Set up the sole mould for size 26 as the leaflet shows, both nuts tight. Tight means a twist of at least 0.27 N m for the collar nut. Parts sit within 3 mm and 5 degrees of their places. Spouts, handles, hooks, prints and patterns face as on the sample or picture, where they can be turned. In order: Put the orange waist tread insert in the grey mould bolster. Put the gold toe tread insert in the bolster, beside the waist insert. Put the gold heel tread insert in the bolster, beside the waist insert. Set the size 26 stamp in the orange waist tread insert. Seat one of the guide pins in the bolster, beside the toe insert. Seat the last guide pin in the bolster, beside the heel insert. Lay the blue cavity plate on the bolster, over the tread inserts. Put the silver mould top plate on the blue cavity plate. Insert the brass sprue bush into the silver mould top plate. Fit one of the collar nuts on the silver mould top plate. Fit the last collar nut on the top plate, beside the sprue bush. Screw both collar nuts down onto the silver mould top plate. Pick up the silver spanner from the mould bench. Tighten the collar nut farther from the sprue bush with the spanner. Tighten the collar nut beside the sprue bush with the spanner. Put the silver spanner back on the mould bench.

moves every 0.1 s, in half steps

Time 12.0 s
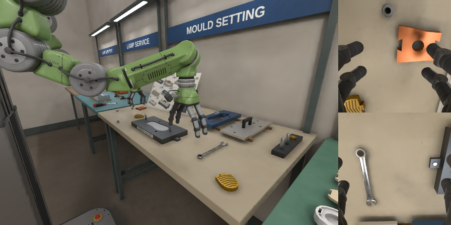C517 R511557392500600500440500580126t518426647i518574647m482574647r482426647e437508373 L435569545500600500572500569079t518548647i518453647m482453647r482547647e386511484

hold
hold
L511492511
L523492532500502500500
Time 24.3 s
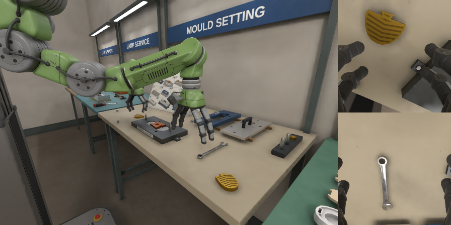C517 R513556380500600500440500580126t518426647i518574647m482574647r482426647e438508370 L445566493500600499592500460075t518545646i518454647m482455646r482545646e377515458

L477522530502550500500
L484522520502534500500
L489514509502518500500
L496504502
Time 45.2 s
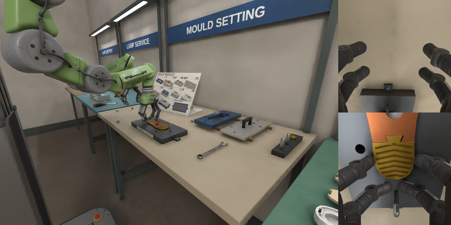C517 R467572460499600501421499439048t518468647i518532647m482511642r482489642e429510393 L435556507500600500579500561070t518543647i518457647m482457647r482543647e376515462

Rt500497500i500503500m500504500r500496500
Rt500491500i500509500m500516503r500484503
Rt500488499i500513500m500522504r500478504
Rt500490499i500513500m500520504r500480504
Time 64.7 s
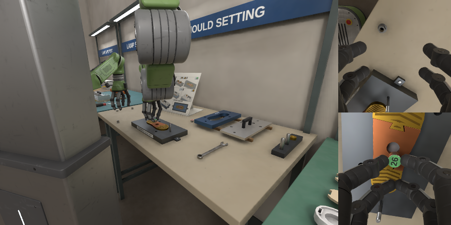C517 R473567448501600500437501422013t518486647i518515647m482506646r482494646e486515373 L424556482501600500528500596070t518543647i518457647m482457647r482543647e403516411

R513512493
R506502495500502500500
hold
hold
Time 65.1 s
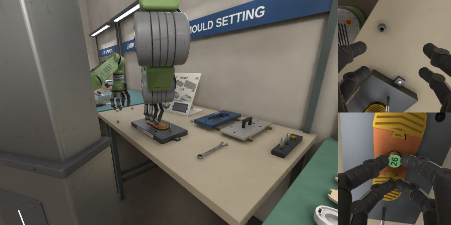C517 R475568447501600500435500424013t518486647i518515647m482506646r482494646e487516372 L424556482500600500528500596070t518543647i518457647m482457647r482543647e403516411

R500504498
R500510498
R500508498
hold
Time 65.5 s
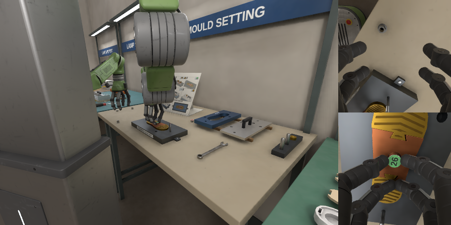C517 R475570447501600500435500424013t518486647i518515647m482506646r482494646e487517372 L424556482500600500528500596070t518543647i518457647m482457647r482543647e403516411

Rt500507497i500491497
hold
Rt500506497m500494497r500507497
R500500498t500505498i500493498m500495498r500505498
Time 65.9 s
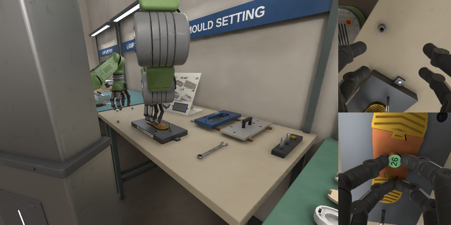C517 R475570447501600500435501424013t518486647i518515647m482506646r482494646e487517372 L424556482500600500528500596070t518543647i518457647m482457647r482543647e403516411

Rt500504498m500496498r500504498
Ri500494498m500497499r500504499
Rt500504499i500495498r500503499
Rt500503499m500497499
Ri500495499r500503499
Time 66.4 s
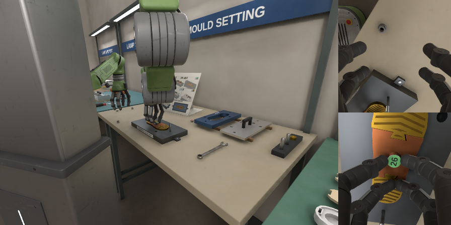C517 R475570447501600500435500424014t518485647i518515647m482507646r482494646e487517372 L424556482500600500528500596070t518543647i518457647m482457647r482543647e403516411

Rt500503499i500497499m500498499r500502499
Rt500501500i500499500m500499500r500501500
Rt500499500i500501500m500501500r500499500
Rt500499500m500501500r500499500
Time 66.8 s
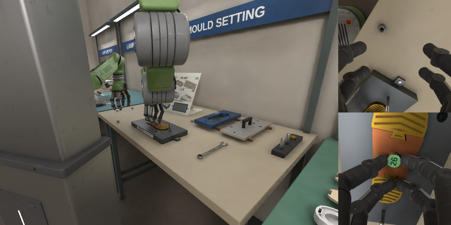C517 R475570447501600500435500424015t518484647i518515647m482508647r482493647e487517372 L424556482500600500528500596070t518543647i518457647m482457647r482543647e403516411

Rt500498500i500502500m500502500r500498500
Rt500498500i500503500m500503500r500497500
Rt500495500i500507500m500508500r500492500
Rt500495500i500509500m500511500r500488500
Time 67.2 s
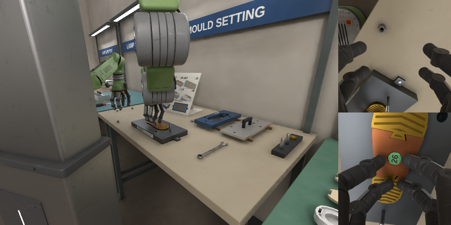C517 R475570447501600500435500424021t518481647i518518647m482511647r482490646e487517372 L424556482500600500528500596070t518543647i518457647m482457647r482543647e403516411

Rt500498500i500508500
Ri500506499m500506500r500493500
hold
Ri500499500
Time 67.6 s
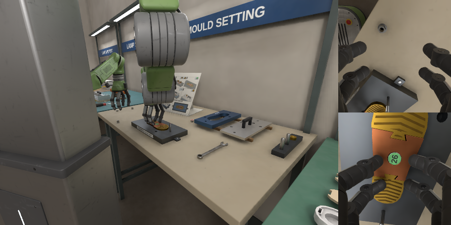C517 R475570447501600500435500424031t518479647i518526646m482521647r482479646e487517372 L424556482500600500528500596070t518543647i518457647m482457647r482543647e403516411

Ri500496500
hold
Ri500497500
R500496498t500501499m500499500r500501500
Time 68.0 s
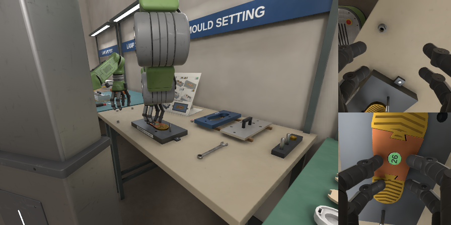C517 R475570447501600500435500424027t518479647i518522646m482521647r482479647e487517372 L424556482500600500528500596070t518543647i518457647m482457647r482543647e403516411

R502478496i500498500
R509460493502504500500
R535454485502514500500
R563460482500526500500
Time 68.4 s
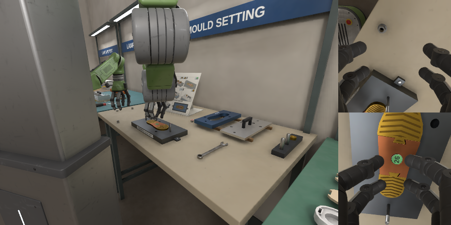C517 R480562446501600501431501428025t518480646i518520646m482520647r482480646e488515370 L424556482501600500528500596070t518543647i518457647m482457647r482543647e403516411

R589472506498536500500
R606484534500540500500
R617492543500542500500
R622496533500540498500
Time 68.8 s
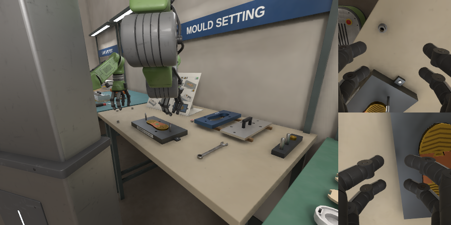C517 R502559451500600500413500451025t518480646i518520646m482520647r482480646e491513375 L424556482501600500528500596070t518543647i518457647m482457647r482543647e403516411

R625496506500538498500
R625494480500538498500
R623496458500538498500
R620494447500538498500
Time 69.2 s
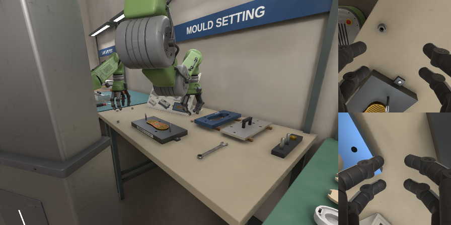C517 R527559447500600500403500476025t518480646i518520646m482520647r482480646e497512378 L424556482501600500528500596070t518543647i518457647m482457647r482543647e403516411

R617496439500536498500
R615496437500536498500
R612498433500536498500
R608496430500538498500e529490491 Le500502502
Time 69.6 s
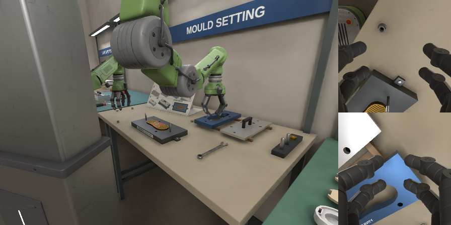C517 R551558434500600500400500502025t518480646i518520646m482520647r482480646e503512375 L425556482500600500528500596070t518543647i518457647m482457647r482543647e403516411

R605496424500538498500
R601494418500538498500
R596496413498540498500
R590494407498542498500
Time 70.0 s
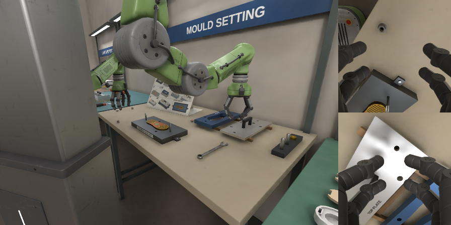C517 R571557417500600500404500530025t518480646i518520646m482520647r482480646e510511372 L425556481500600500528500596070t518543647i518457647m482457647r482543647e403516411

R583496400500546498500
R574494395500548498500
R564494394498552498500
R557494396498552500500
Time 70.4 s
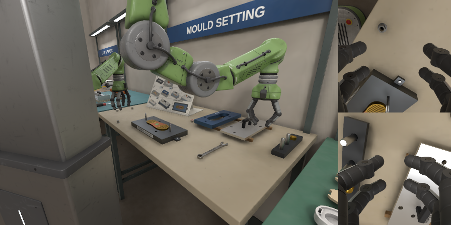C517 R586556395500600500421500561025t518480646i518520646m482520647r482480646e516510368 L425556481500600500528500596070t518543647i518457647m482457647r482543647e403516411

R554498415500546500500
R554500437500538498500
R546508459498528498500
R534512477498518498500
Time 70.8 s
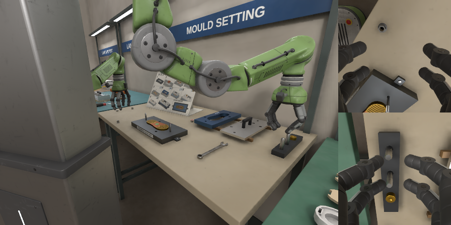C517 R597558383500600500438500579025t518480646i518520646m482520647r482480646e523510365 L425556481500600500528500596070t518543647i518457647m482457647r482543647e403516411

R517508490
R504500496
hold
hold
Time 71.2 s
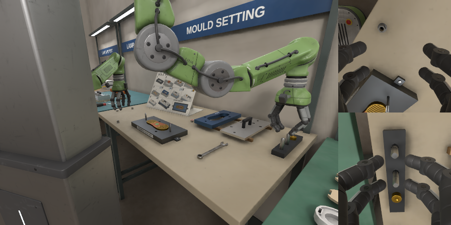C517 R598558383500600500440500580025t518480646i518520646m482520647r482480646e525510365 L425556481500600500528500596070t518543647i518457647m482457647r482543647e403516411

hold
hold
hold
R496498500
hold
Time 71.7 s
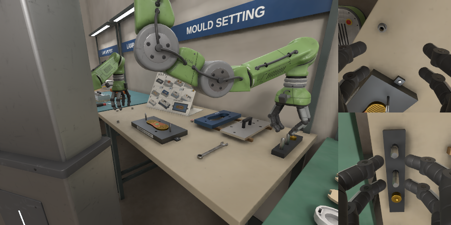C517 R598558383500600500440501580025t518480646i518520646m482520647r482480646e524510365 L425556481500600500528500596070t518543647i518457647m482457647r482543647e403516411

hold
hold
R500518500
R502538500502500502500
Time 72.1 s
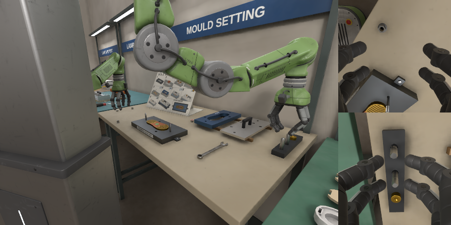C517 R598559383501600500440501580025t518480646i518520646m482520647r482480646e524511365 L425556481500600500528500596070t518543647i518457647m482457647r482543647e403516411

R500546500
R500538498
R498522498
hold
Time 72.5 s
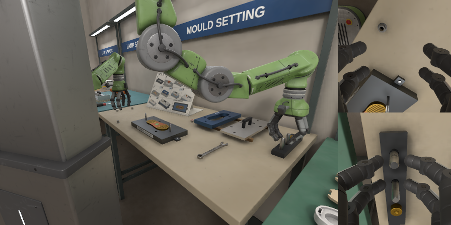C517 R599568383499600501440499580025t518480646i518520646m482520647r482480646e524514365 L425556481500600500528500596070t518543647i518457647m482457647r482543647e403516411

hold
hold
hold
hold
R500498500498498498500t500502500i500499500m500497500r500502500
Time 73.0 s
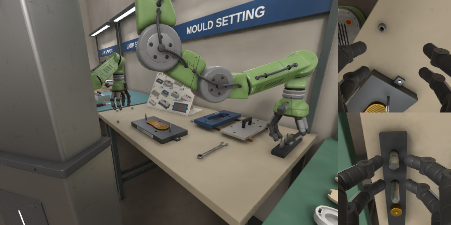C517 R599568383500600501440499580025t518480646i518520646m482520647r482480646e524514365 L425556481500600500528500596070t518543647i518457647m482457647r482543647e403516411

Rt500504500i500496500m500495500r500505500
Rm500495500
Rt500504500i500496500m500495500r500505500
Rt500504500i500496500m500495500r500505500
